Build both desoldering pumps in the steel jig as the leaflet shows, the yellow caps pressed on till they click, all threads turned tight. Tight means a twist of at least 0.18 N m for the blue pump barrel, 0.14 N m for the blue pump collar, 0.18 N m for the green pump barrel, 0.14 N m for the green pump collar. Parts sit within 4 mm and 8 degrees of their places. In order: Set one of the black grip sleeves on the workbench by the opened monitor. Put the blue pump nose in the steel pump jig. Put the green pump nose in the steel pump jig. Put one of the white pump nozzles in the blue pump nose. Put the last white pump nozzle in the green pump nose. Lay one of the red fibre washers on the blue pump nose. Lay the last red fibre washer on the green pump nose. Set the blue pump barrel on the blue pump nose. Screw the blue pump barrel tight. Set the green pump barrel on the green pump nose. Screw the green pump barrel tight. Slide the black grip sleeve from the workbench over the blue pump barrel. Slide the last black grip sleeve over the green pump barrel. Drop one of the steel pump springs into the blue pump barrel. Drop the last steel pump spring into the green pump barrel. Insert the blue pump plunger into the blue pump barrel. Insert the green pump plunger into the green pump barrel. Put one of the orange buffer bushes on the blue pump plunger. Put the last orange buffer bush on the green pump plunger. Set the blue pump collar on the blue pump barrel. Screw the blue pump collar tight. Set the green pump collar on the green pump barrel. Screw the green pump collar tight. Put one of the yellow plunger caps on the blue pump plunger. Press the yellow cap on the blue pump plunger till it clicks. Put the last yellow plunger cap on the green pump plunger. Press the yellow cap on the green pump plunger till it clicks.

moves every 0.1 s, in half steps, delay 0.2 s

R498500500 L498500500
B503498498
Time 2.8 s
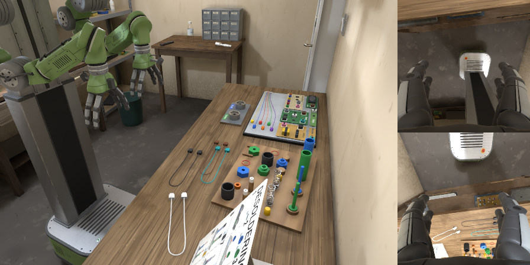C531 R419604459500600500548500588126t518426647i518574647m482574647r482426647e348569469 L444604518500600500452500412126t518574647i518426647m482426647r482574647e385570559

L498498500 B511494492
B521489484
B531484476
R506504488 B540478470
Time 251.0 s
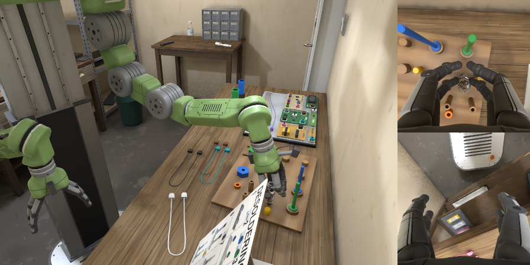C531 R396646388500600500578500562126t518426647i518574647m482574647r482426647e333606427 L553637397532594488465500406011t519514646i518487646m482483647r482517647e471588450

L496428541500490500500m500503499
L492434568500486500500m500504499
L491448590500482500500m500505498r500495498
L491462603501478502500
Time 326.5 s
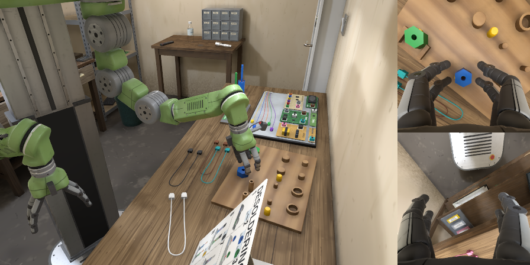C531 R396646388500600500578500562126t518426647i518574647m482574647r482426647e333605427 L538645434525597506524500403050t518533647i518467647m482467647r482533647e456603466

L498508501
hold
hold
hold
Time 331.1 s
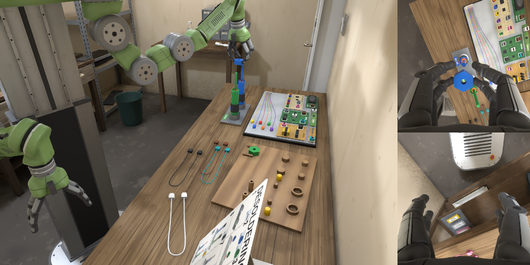C531 R396646389500600500578500562126t518426647i518574647m482574647r482426647e333605427 L548589564516597519575500434029t518522647i518478647m482475647r482525647e479562515

Lm500519494r500481494
hold
Lm500520494
Lr500480494
L498498497m500521494
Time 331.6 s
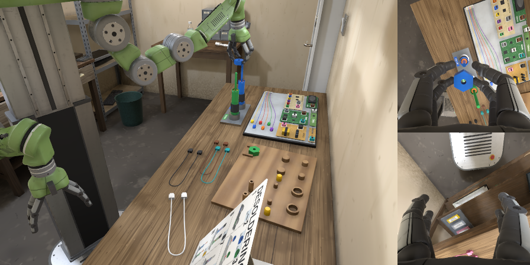C531 R396646389500600500578500562126t518426647i518574647m482574647r482426647e333605427 L548589564517597520575501434029t518522647i518478647m482475647r482525647e478563515

Lm500521493r500479493
hold
hold
L511498515m500522493r500478493
L524500530
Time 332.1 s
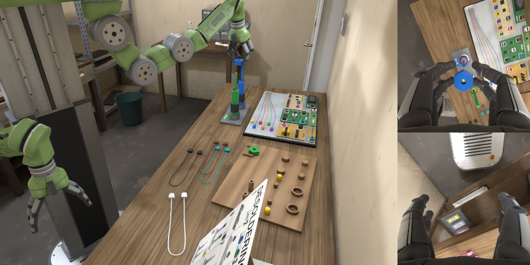C531 R396646388500600500578500562126t518426647i518574647m482574647r482426647e333605427 L548589563517597520575501434029t518522647i518478647m482475647r482525647e478563515

L523504529m500523492r500477492
L515510519
L505514509
L498514501
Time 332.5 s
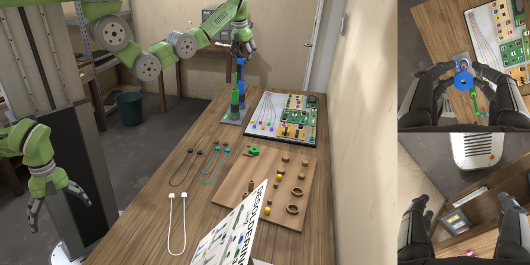C531 R396646389500600500578500562126t518426647i518574647m482574647r482426647e333605427 L552590568516597519575501434029t518522647i518478647m482475647r482525647e483561519

L496510497m500524491r500476491
hold
Lr500475491
L498498501m500525491
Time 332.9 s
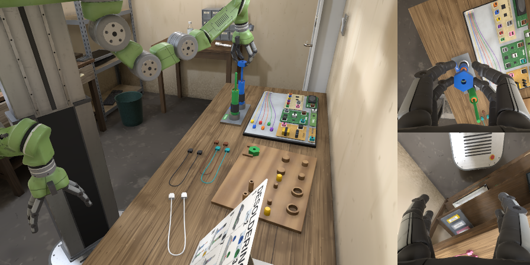C531 R396646388500600500578500562126t518426647i518574647m482574647r482426647e333605427 L553593569517597520575501434029t518522647i518478647m482475647r482525647e482562519

hold
L497502499
L497508499m500526490r500474490
L497516499
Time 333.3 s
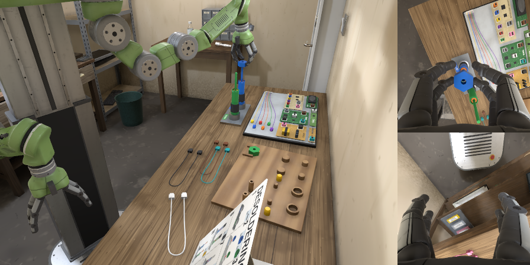C531 R396646388500600500578500562126t518426647i518574647m482574647r482426647e333605427 L553593569517597520575501434029t518522647i518478647m482476647r482525647e482563519

L497526499
L497540499r500473490
L497548499m500527490
L497554499m500527489
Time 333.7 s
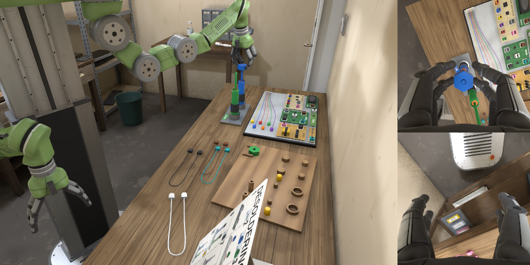C531 R396646388500600500578500562126t518426647i518574647m482574647r482426647e333605427 L553599569517597520575501434029t518522647i518478647m482476647r482525647e482567518

L497552499r500472489
L497538499m500528489
L499520498
L499512498r500471489
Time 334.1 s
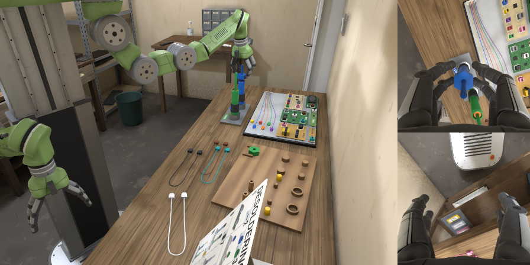C531 R396646388500600500578500562126t518426647i518574647m482574647r482426647e333605427 L553610569517597520575501434029t518522647i518478647m482476647r482525647e480573517

L497508499
L497504499m500529488r500471488
hold
Lr500470488
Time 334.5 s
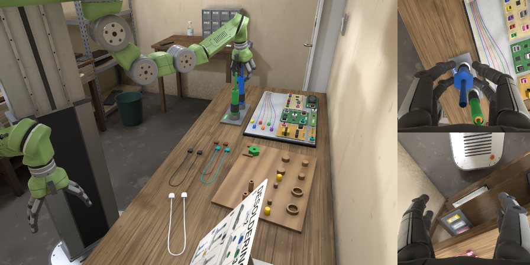C531 R396646388500600500578500562126t518426647i518574647m482574647r482426647e333605427 L553612569517597520575501434029t518522647i518478647m482476647r482525647e480575517

hold
Lt500503500i500497500m500527489r500472489
Lt500509500i500491500m500521490r500478490
Lt500514500i500486500m500514493r500485493
Li500488500m500511493r500488493
Lm500510495r500491495
Lm500508496r500493496
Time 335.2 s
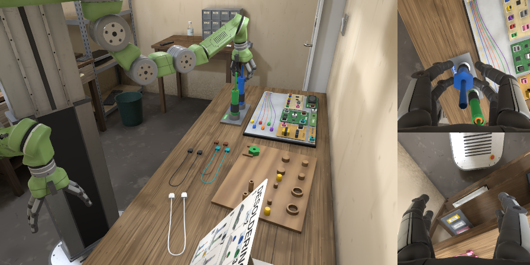C531 R396646388500600500578500562126t518426647i518574647m482574647r482426647e333605427 L553612569517597520575501434053t518535647i518466647m482475645r482524645e480575517

Lt500501500m500506498r500495498
Lm500503499r500497499
Lm500501500r500499500
Lm500499500r500501500
Lm500497501r500503501
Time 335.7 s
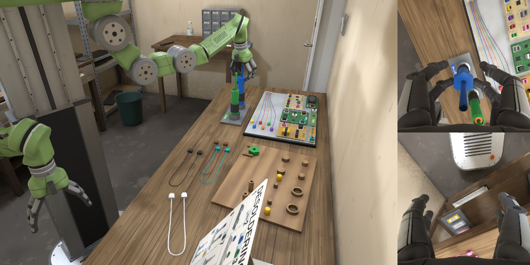C531 R396646388500600500578500562126t518426647i518574647m482574647r482426647e333605427 L553612569517597520575501434058t518537647i518463647m482474644r482526644e480575517

Lm500496501r500504501
Lm500493502r500507502
Lm500492502r500508502
Lr500507501
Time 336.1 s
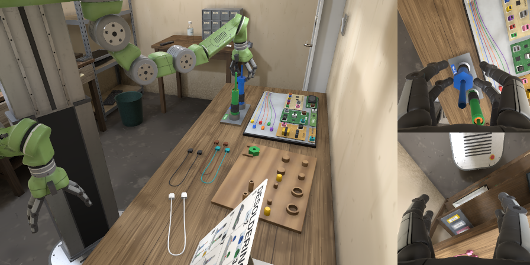C531 R396646388500600500578500562126t518426647i518574647m482574647r482426647e333605427 L553612569517597520575501434058t518537647i518463647m482470645r482530645e480575517

hold
Lm500498500r500502500
hold
hold
L493502495487500510500t500499500i500501500m500501500r500499500
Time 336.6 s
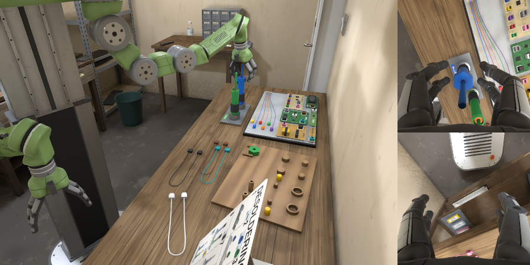C531 R396646388500600500578500562126t518426647i518574647m482574647r482426647e333605427 L553612569517597520575501434058t518537647i518463647m482463647r482537646e480575517

L487506489475496521500t500495499i500507499m500507499r500494499
L486506487471478521500t500498500i500502500m500502500r500498500
L489506488475458516500t500497500i500504500m500504500r500496500
L492502493484432509500t500492499i500511498m500511498r500489498
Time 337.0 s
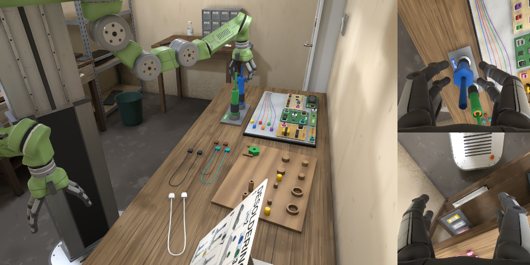C531 R396646388500600500578500562126t518426647i518574647m482574647r482426647e333605427 L551614567505600506579500439051t518534646i518467646m482467646r482534646e485566521

L494498497495410503500t500498500i500503500m500503500r500497500
L496498497500402500500i500498501m500498501r500501501
L497498499502400499500i500495501m500495501
L497498499500400500500r500503501
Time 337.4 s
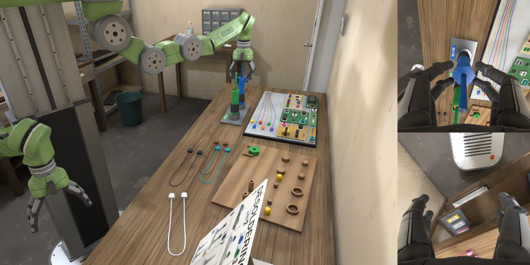C531 R396646388500600500578500562126t518426647i518574647m482574647r482426647e333605427 L550614566500600500600500505046t518531646i518470647m482470647r482530646e487566524

L497498499500400500500
L498498501500398500500r500501500
L497498499500398500500
L497496499500400500500
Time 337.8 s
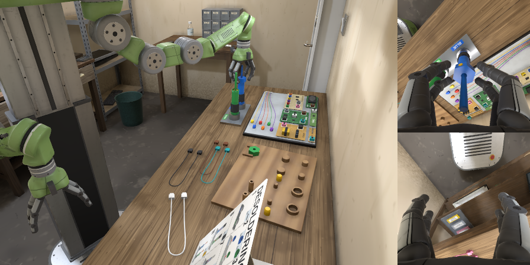C531 R396646389500600500578500562126t518426647i518574647m482574647r482426647e333605427 L550614566500600500576500565048t518532646i518468646m482468646r482532647e487569524

L499496498500400500500
L499498498500400500500
L497500499500400500500
L497498499500400500500
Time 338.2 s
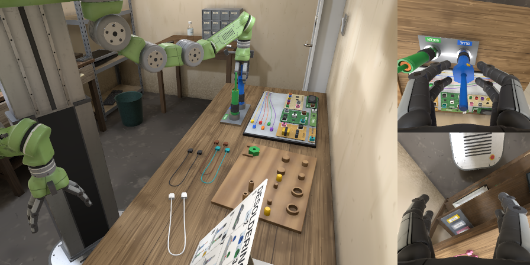C531 R396646388500600500578500562126t518426647i518574647m482574647r482426647e333605427 L550614566500600500501500600048t518532646i518468646m482468646r482532647e488571524

L497498499500398500500
L497498499500400500500
L497496499500400500500
L497498499500404500500
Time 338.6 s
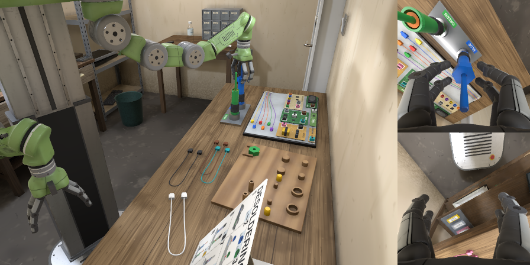C531 R396646388500600500578500562126t518426647i518574647m482574647r482426647e333605427 L550614566500600500440500580048t518532646i518468646m482468646r482532647e489573525

L497498499500412500500
L497498499500434500500
L497498499500456500500
L497496499500478500500
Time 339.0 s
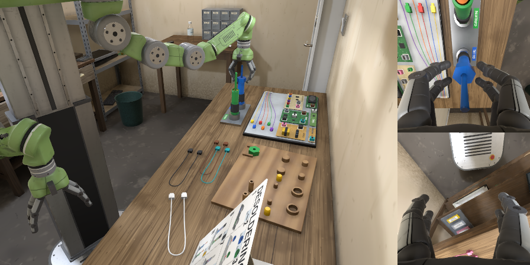C531 R396646388500600500578500562126t518426647i518574647m482574647r482426647e333605427 L550614566499600500404500529048t518532646i518468646m482468646r482532647e489574525

L497496499502492499500
hold
hold
hold
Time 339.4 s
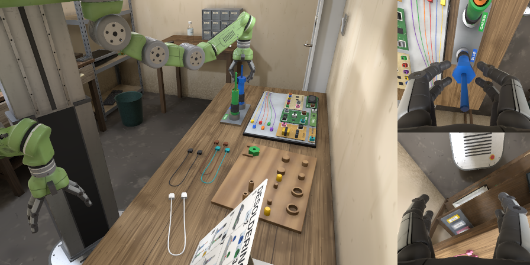C531 R396646388500600500578500562126t518426647i518574647m482574647r482426647e333605427 L550614566500600500402500519048t518532646i518468646m482468646r482532647e489575525

hold
L496498497
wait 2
L497496499
hold
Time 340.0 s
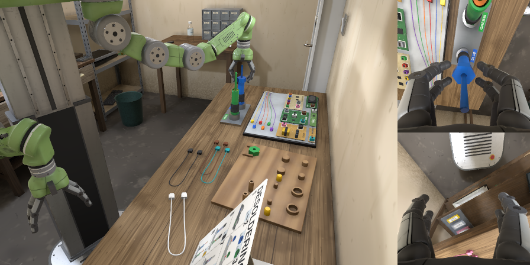C531 R396646388500600500578500562126t518426647i518574647m482574647r482426647e333605427 L550614566500600500402500519048t518532646i518468646m482468646r482532647e489575525

hold
Lt500495500i500505500m500505500r500494500
Lt500489500i500511500m500511500r500489500
Lt500489500i500512500m500512500r500488500
Lt500492500m500508500
